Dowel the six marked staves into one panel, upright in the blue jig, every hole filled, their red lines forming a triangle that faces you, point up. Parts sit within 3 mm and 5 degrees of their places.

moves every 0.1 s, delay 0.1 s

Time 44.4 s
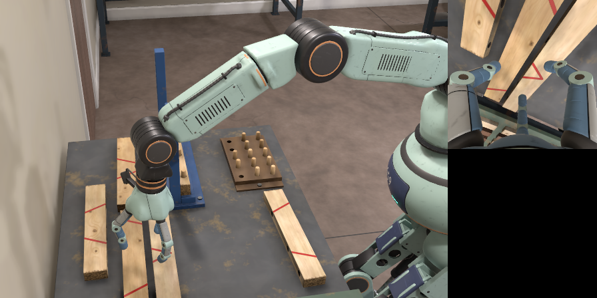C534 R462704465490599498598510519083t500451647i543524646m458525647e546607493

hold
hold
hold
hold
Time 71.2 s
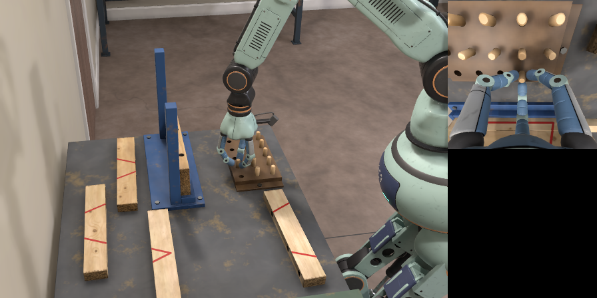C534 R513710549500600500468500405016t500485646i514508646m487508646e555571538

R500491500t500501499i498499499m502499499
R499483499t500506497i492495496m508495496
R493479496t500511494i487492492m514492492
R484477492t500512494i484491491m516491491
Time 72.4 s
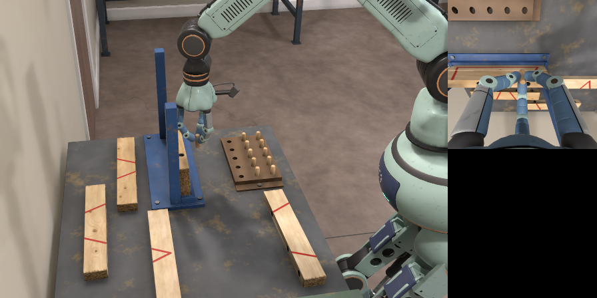C534 R485681534500600500468500405007t500489646i510506646m491505646e557568529

R486502491
R494507496
R498507499
hold
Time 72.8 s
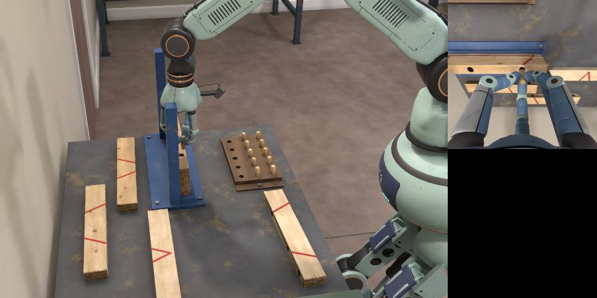C534 R479681530500600500468500405007t500489646i510506646m491505646e553572527

R500500500
hold
R500500500t500510495i486493492m513493492
R498503500t500508496i488494493m511494493
R496506500499500501500t500507497i490495495m509495495
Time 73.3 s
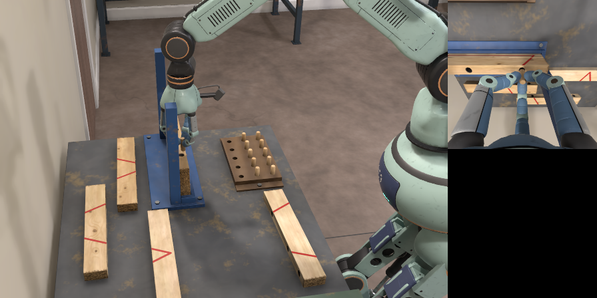C534 R478682530500600500468500405007t500489646i510506646m491505646e553573527

R496508500t500506497i491495495m508496495
R498510501499500501500i492496496m508496496
R500511500t500505498m507497496
R500510500
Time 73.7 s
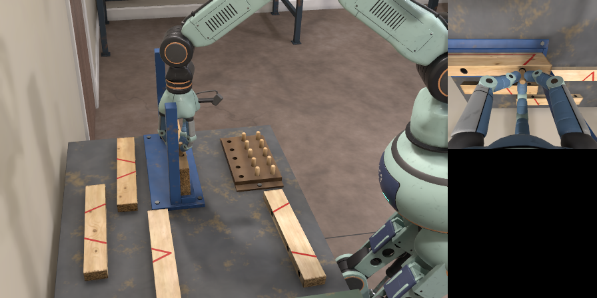C534 R477686530499600498468498405008t500489646i511506646m490505646e551575528

R500509500i493497496m507497497
R500508500t500505498
R500506500m506497497
Rt500504498
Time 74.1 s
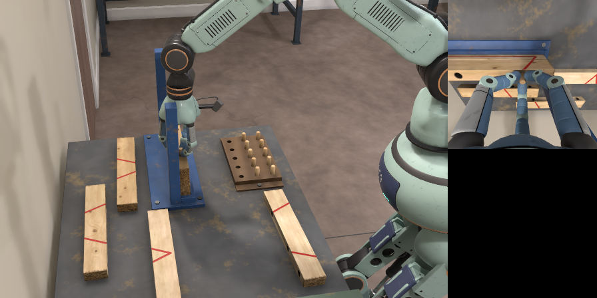C534 R477690530499600498468498405008t500489646i511506646m490506646e550576528

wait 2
Rt500502499i497498498m503498498
Rt500500501i500500501m500500501
Rt500498500i502501500m498501500
Rt500495500i503502500m496502500
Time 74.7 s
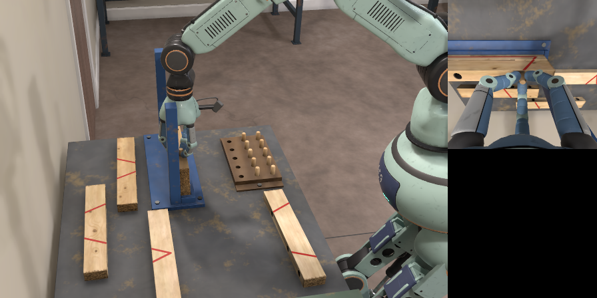C534 R477690530499600498468498405009t500488646i512507646m489506646e550577528

Rt500490500i508505500m491505500
Rt500488500i508505500m492505500
Rt500489501i507504500
Rt500492501i505503501
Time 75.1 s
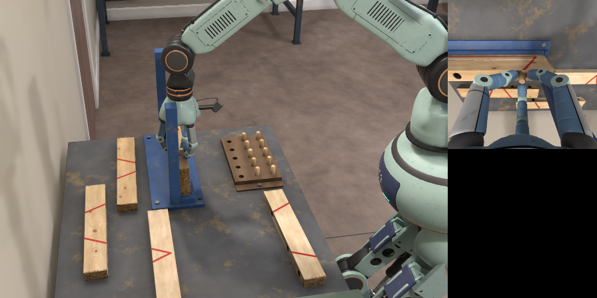C534 R477690530499600498468498405024t500481646i517510646m483510647e550577528

R500500501i501501500
Rm501499500
R500499500t500503499i495497498m505497498
R500498500t500506498i493496497m507496497
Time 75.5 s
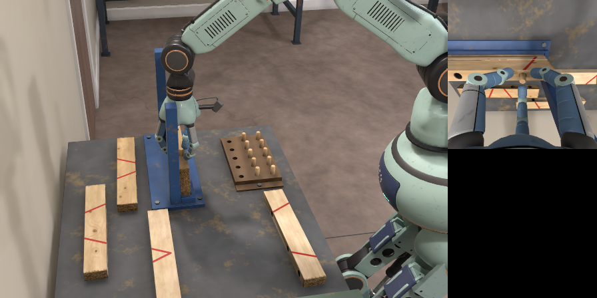C534 R477690530499600498468498405033t500474646i521512646m480511646e550577528

R500493500i494496498
R500484500
R506481506t500497502i503501502m497502502
R515485515t500500501i499500500m500500501
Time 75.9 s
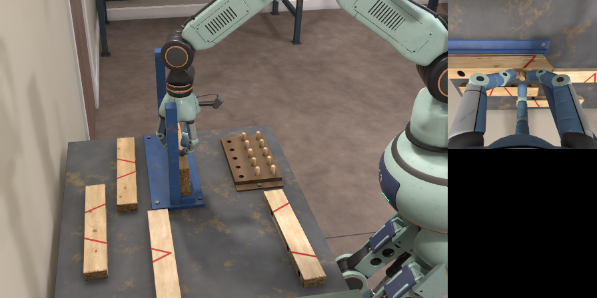C534 R477686530499600498468498405019t500480644i514508644m487508644e551575528

R527496523t500498502i505503503m494503503
R539508529i504502502
R547517532
R550521533501500499500
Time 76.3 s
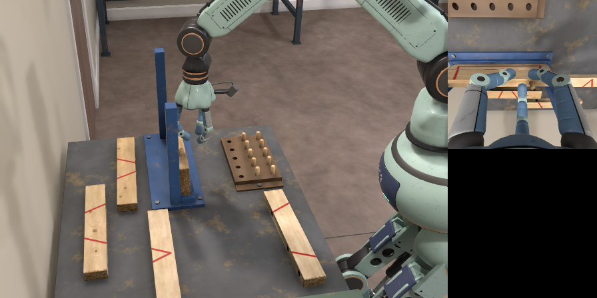C534 R488684539498600498468498405027t500478646i518511646m482510646e558567532

R550523533
R550524532501500499500
R545522529501500499500
R537520524
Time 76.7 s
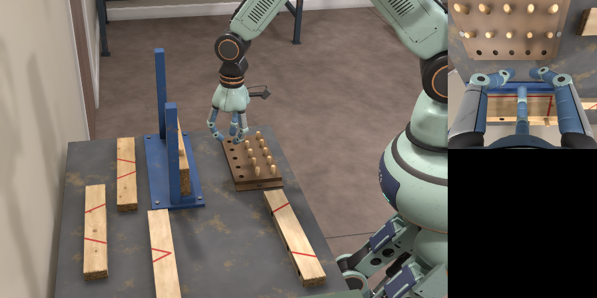C534 R510694554499600499468498405029t500477647i519511647m481511647e563563539

R524519516501500499500
R511518507
R503514502
hold
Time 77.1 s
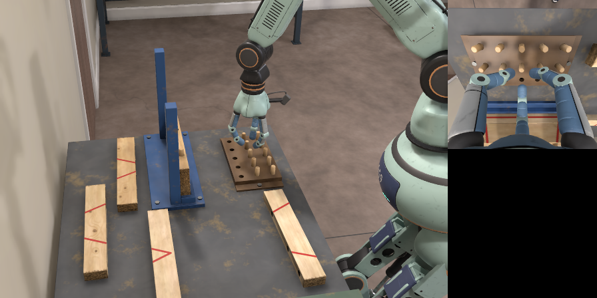C534 R521702561499600499468499405029t500477647i520511647m481511647e563564544

R500501500
hold
R500500500
R500504500t500511500i490495500m505497500
